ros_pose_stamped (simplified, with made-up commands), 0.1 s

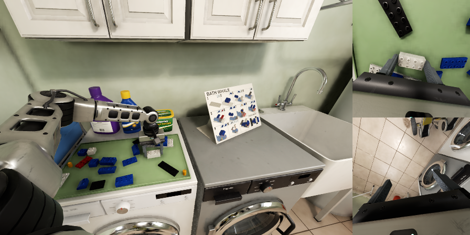R 279 -292 1087, 0 0 -100, 0 100 0, 110. L 430 421 877, 0 0 -100, -75 66 0, 67. Base. Head 36 29. Camera 114 53 1331, 71 52 -48, 59 -81 0
right_pose: {position: {x: 0.2785, y: -0.2921, z: 1.0874}, orientation: {x: 0.001, y: 1.000, z: 0.000, w: 0.000}}
right_gripper: {position: 0.1100}
left_pose: {position: {x: 0.4301, y: 0.4212, z: 0.8769}, orientation: {x: 0.412, y: -0.911, z: 0.000, w: 0.001}}
left_gripper: {position: 0.0669}
base: {forward: 0.0000, left: 0.0000, turn_left: 0.000}
head: {pan: 0.628, tilt: 0.499}

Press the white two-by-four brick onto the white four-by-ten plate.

left_pose: {position: {x: 0.4301, y: 0.4212, z: 0.8768}, orientation: {x: 0.410, y: -0.912, z: -0.001, w: 0.001}}
left_gripper: {position: 0.0525}
head: {pan: 0.627, tilt: 0.499}
